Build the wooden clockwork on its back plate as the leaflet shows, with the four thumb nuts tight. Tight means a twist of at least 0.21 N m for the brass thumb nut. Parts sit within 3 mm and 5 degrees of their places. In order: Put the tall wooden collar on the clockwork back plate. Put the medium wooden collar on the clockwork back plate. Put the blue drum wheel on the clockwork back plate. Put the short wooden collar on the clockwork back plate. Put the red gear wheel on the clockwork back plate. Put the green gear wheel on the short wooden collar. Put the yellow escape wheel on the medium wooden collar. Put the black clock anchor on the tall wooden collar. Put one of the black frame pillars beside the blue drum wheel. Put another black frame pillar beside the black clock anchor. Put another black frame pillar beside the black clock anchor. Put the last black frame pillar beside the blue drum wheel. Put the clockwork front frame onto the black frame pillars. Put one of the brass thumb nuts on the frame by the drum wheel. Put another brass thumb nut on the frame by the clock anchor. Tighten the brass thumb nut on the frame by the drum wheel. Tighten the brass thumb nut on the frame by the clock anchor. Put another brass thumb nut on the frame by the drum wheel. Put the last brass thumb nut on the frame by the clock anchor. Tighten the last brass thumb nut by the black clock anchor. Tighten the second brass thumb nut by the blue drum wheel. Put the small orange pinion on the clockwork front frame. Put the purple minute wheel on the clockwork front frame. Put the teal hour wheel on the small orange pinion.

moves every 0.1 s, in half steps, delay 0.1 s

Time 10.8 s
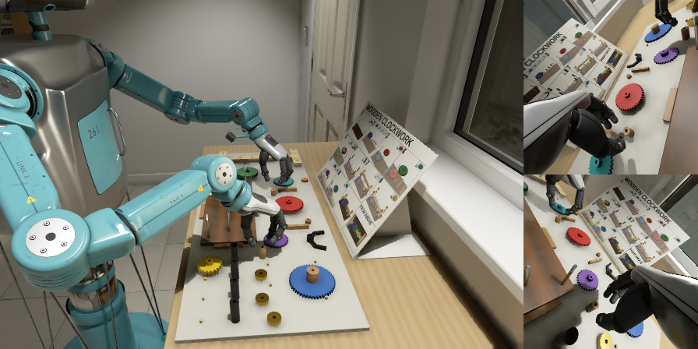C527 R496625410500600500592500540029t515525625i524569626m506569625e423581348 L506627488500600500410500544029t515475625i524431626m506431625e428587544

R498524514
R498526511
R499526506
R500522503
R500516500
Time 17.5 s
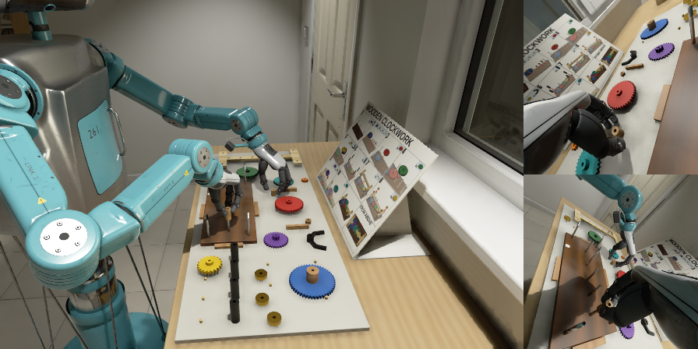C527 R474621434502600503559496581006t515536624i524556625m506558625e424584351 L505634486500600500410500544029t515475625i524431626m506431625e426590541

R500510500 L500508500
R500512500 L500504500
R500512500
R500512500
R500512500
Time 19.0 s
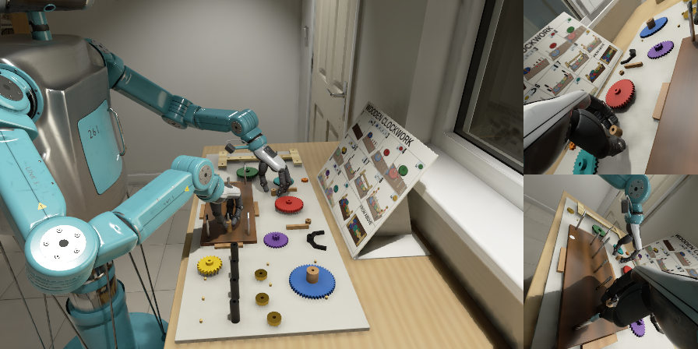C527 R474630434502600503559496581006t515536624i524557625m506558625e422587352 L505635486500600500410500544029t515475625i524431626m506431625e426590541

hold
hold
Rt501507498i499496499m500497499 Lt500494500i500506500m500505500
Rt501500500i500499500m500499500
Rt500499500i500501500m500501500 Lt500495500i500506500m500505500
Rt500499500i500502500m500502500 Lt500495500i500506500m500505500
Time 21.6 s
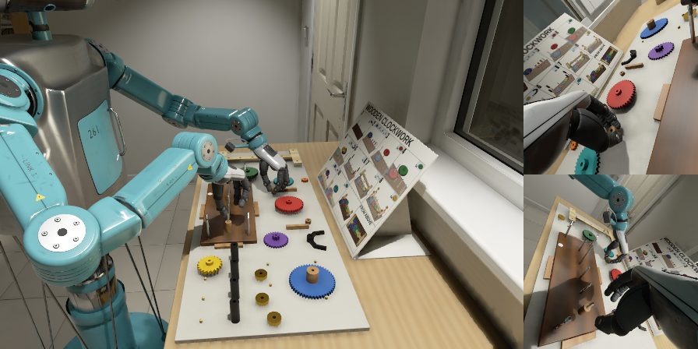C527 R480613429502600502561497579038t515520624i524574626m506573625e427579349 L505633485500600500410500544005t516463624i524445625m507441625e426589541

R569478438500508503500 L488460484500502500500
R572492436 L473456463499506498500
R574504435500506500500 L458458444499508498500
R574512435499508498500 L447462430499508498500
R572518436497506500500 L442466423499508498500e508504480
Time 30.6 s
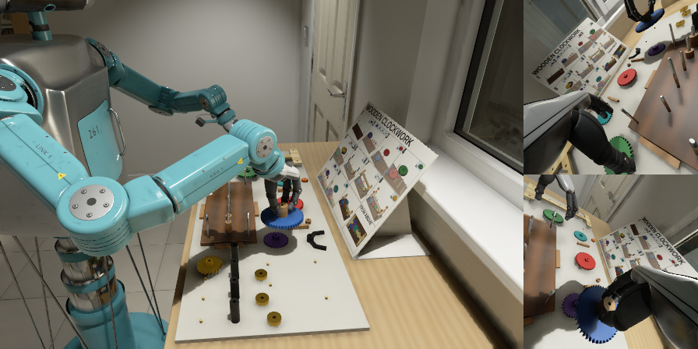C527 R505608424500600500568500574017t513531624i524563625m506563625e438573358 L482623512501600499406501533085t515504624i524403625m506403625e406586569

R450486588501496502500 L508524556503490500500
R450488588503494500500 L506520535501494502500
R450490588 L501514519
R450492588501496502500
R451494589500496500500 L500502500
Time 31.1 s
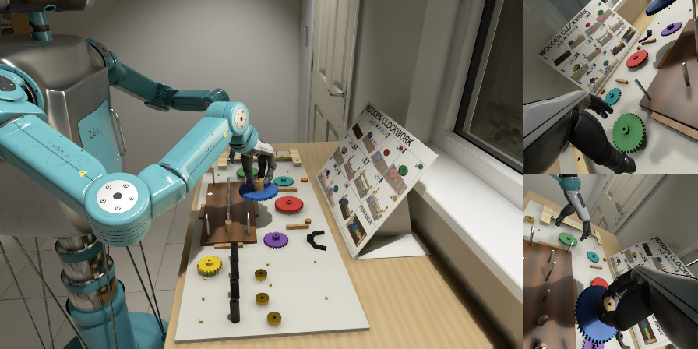C527 R491605448500600500565500576017t513531624i524562625m506563625e442576368 L484627521500600500404500528085t515504624i524403625m506403625e402584572

R451496589500496500500t504514496
R448498589500494500500t503512497i498493498m500495498
R448500589500494500500t503514496i498492498m500494498e514502564
R450502588500494500500t502510498i499494499m500496499
R450506588500494500500t502511497i499493498
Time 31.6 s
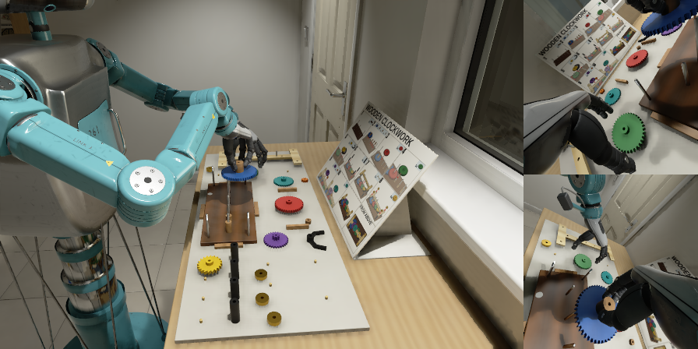C527 R478605472500600500561500579018t515531624i524563626m506563625e446578386 L484627521500600500404500528085t515504624i524403625m506403625e402584572

R456518573500494500500t502510498
R472534547
R486540522t502510497
R496534508
R498522501
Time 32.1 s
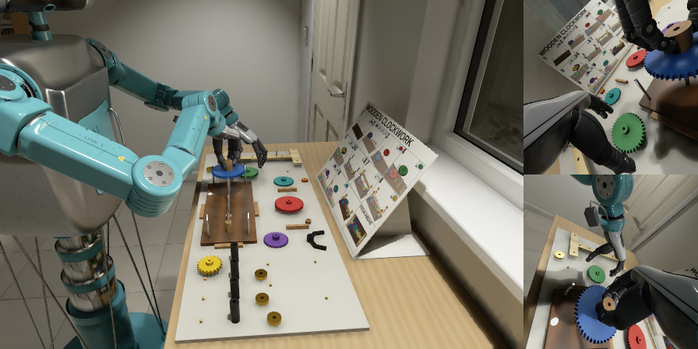C527 R471612484500600500559500581018t515530624i524563625m506563625e445581395 L484627521500600500404500528085t515504624i524403625m506403625e402584572

R500510500
hold
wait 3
R502500499
R502502499503500500500
R502504499
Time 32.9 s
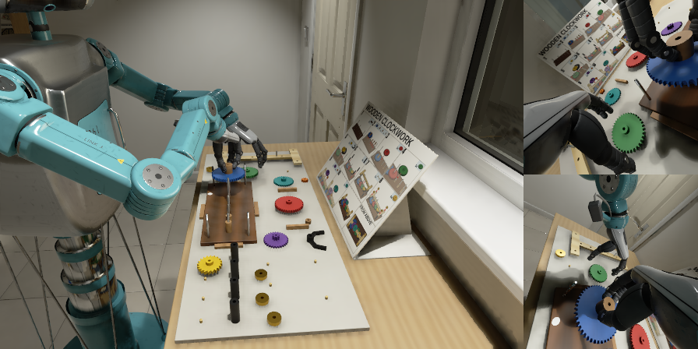C527 R471614484500600500559500581018t515530624i524563625m506563625e444583395 L484627521500600500404500528085t515504624i524403625m506403625e402584572

R499508498
R500508500
R500508500
R500508500
R500506500
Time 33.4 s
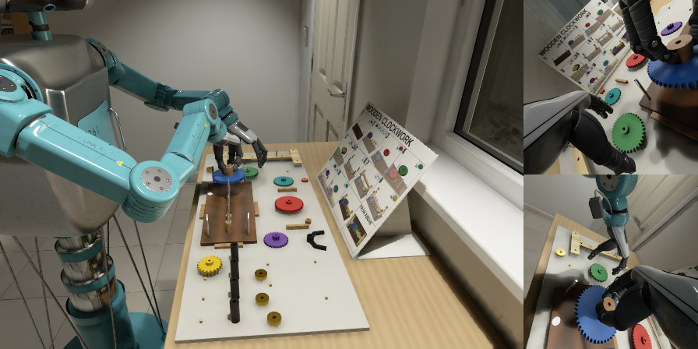C527 R471616484500600501559499581018t515530624i524563625m506563625e443584394 L484627521500600500404500528085t515504624i524403625m506403625e402584572

R500506500
R500510500
R500512500
R500510500
R500510500
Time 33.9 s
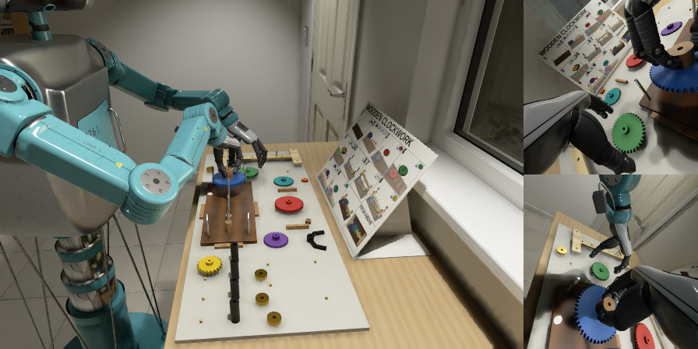C527 R471618484500600501559499581018t515530624i524563625m506563625e443585394 L484627521500600500404500528085t515504624i524403625m506403625e402584572

R500512500
R500512500
R500512500
R500510500
R500510500
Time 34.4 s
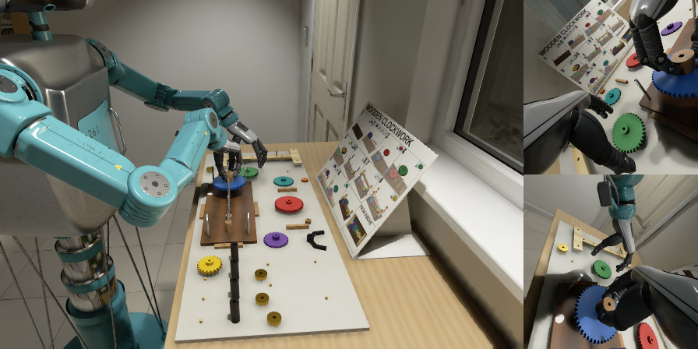C527 R471621484500600501559499581018t515530624i524563625m506563625e442587394 L484627521500600500404500528085t515504624i524403625m506403625e402584572

R500512500
R500512500
R500510500
R500510500
R500512500
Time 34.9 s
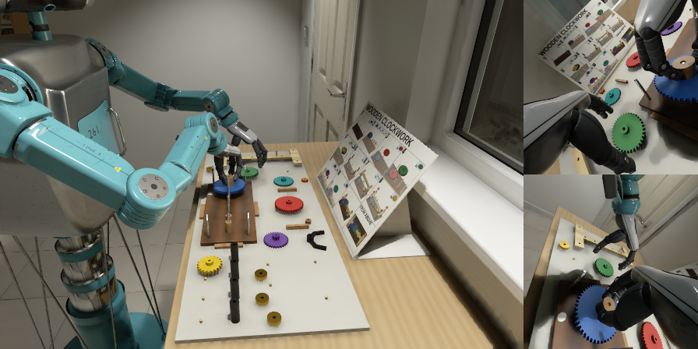C527 R471624484500600501559499581018t515530624i524563625m506563625e441588394 L484627521500600500404500528085t515504624i524403625m506403625e402584572

R500512500
R500512500
R500512500
R500510500
R500510500
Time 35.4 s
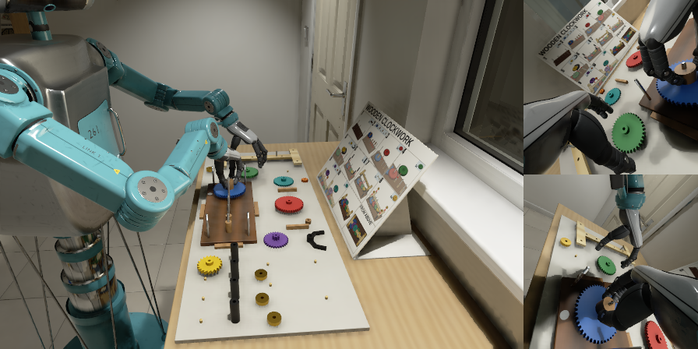C527 R471627484500600501559499581018t515530624i524562625m506563625e440589393 L484627521500600500404500528085t515504624i524403625m506403625e402584572

R500510500
R500508500
R500504500
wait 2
R500502500t501505499i499497499m500498499
Rt500499500i500499500m500499500
Ri500501500m500501500
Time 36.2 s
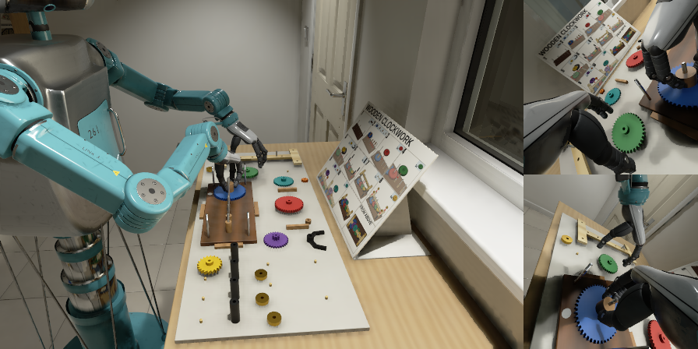C527 R472629484500600501559499581021t515528624i524564626m506564625e439590393 L484627521500600500404500528085t515504624i524403625m506403625e402584572

Rt500499500i500502500m500502500
Rt500498500i500502500m500503500
Rt500497500i500503500m500503500
Rt500494500i500506500m500506500
Rt501496500
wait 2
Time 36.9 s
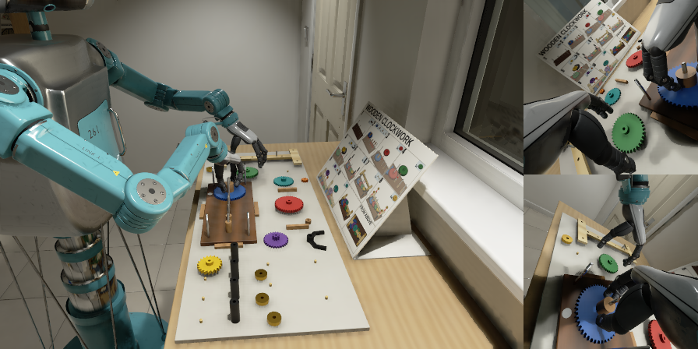C527 R471630484500600501559499581033t515523624i524570626m506571625e439590393 L484627521500600500404500528085t515504624i524403625m506403625e402584572

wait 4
R500494500
R500484500
R502466499
R503448498500502500500e519476499
R515434490500508500500
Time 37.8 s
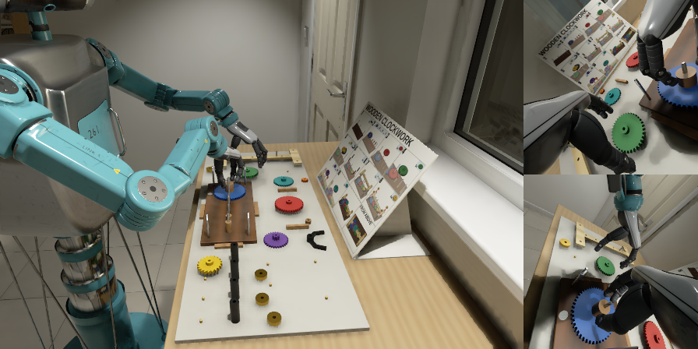C527 R472624484500600501559499580033t515523624i524571626m506571625e440588393 L484627521500600500404500528085t515504624i524403625m506403625e402584572

R533424477500516500500
R552434463498524501500
R571460452498528501500
R581486445500528500500
R584504442500526500500
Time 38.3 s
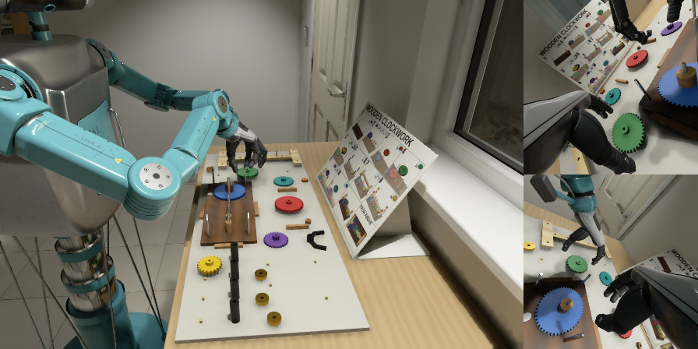C527 R487609473500600501575499566033t515523624i524571626m506571625e446580389 L484627521500600500404500528085t515504624i524403625m506403625e402584572

R584514442500524500500
R584524442499524498500
R581532445499524498500
R581536445499524498500
R578540444500524500500e503494500
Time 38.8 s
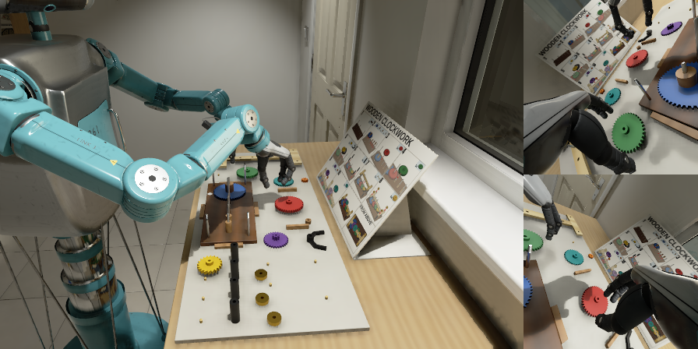C527 R509616457500600500588500547033t515523624i524571626m506571625e446579387 L484627521500600500404500528085t515504624i524403625m506403625e402584572

R578544447500526500500e503494508
R568544454499526498500e503498515
R553540464499524498500e502500520
R537532476499520498500e501500519
R523526484500512497500e499500513
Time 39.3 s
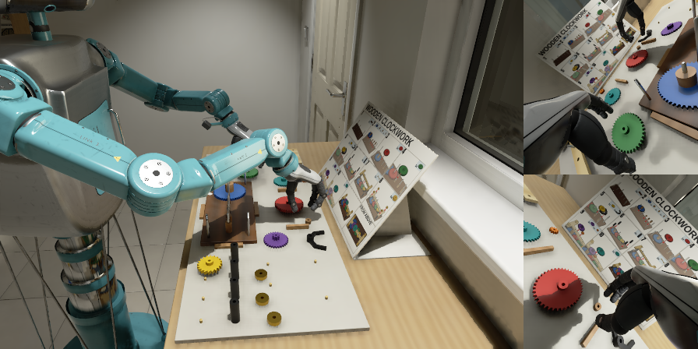C527 R525627445499600500596501526033t515523624i524571626m506571625e447578391 L484627521500600500404500528085t515504624i524403625m506403625e402585572

R511518492500506497500e497502507
Re500502503
hold
hold
hold
hold
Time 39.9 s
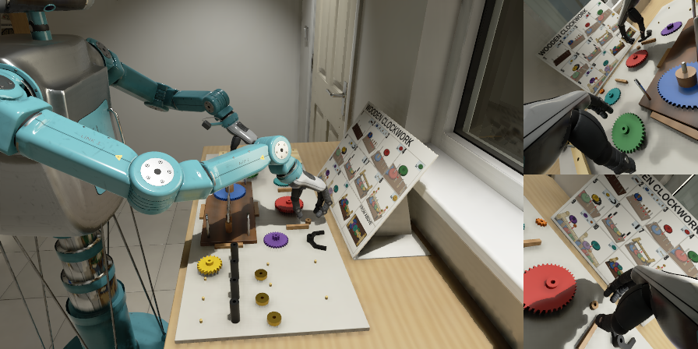C527 R527629444500600500597500524033t515523624i524571626m506571625e447578392 L484627521500600500404500528085t515504624i524403625m506403625e402584572

R501502502t500502500i499498500
R501504504t500507499i499496499m500497499
R500506507t500502500i500498500m501500500
R500508510t500506499i500497499m500497499
R500508510t500498500i500501500m500499500
R500508507
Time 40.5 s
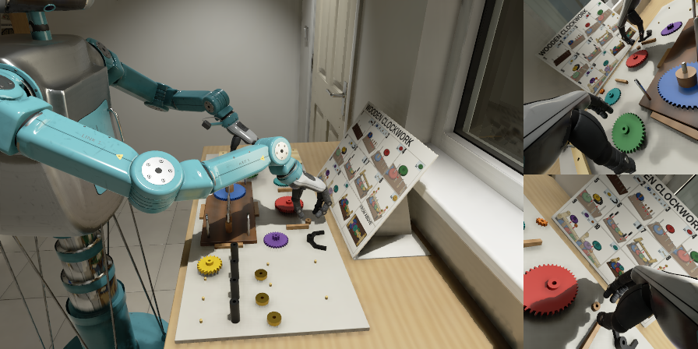C527 R527631446500600500597500524025t515528624i524567625m506569624e447578394 L484627521500600500404500528085t515504624i524403625m506403625e402584572

R501508504m500500501
R501508504
R501510504
R500510503498500501500
R501510502
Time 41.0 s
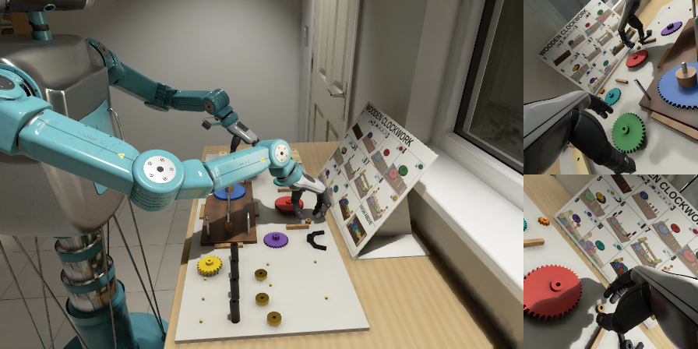C527 R527633447500600500597500524028t515525624i524569625m506569625e447579396 L484627521500600500404500528085t515504624i524403625m506403625e402584572

R501510502
R500510500
R500510500
R500510500
R500510500
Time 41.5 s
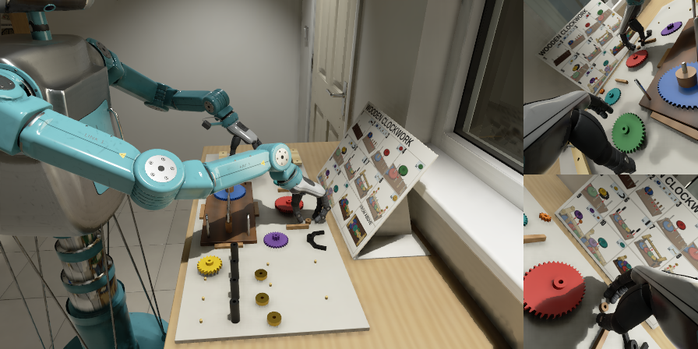C527 R527635447500600500597500524028t515525624i524569625m506569625e446579397 L484627521500600500404500528085t515504624i524403625m506403625e402584572

R500508500
R500500500
hold
Rt500499501
hold
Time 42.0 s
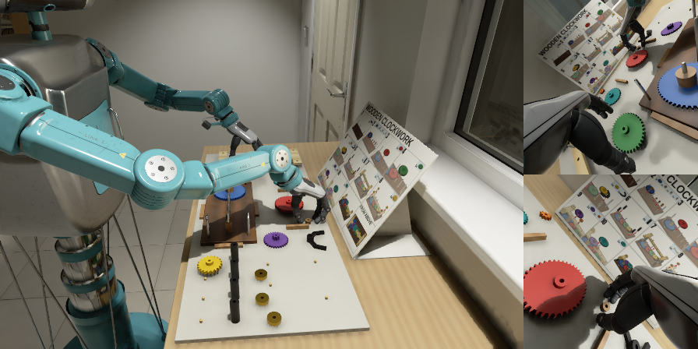C527 R527636447500600500597500524028t515525624i524569625m506568625e446579397 L484627521500600500404500528085t515504624i524403625m506403625e402584572

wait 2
Rt500503500i500498500m500497500
Rt500505500i500496500m500495500
Rt500506500m500495500
Rt500506500i500496500m500495500
Rt500505500i500496500m500495500
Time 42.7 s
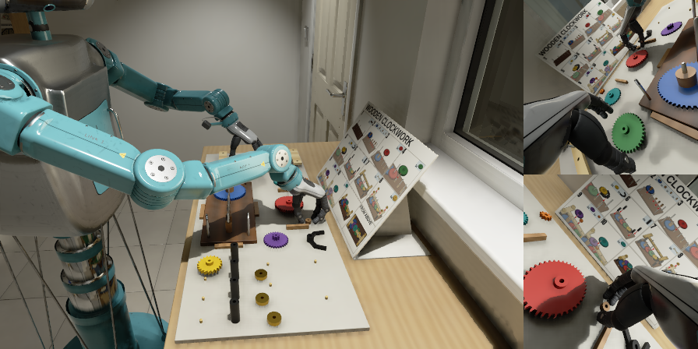C527 R527636447500600500597500524020t515529625i524565625m506564625e446579397 L484627521500600500404500528085t515504624i524403625m506403625e402584572

Rt500506499i500496500m500495500
Rt500506499i500496500m500495500
Rt500505500i500496500m500495500
Rt500499500i500496500m500495500
Rt500503499i500499500m500498499
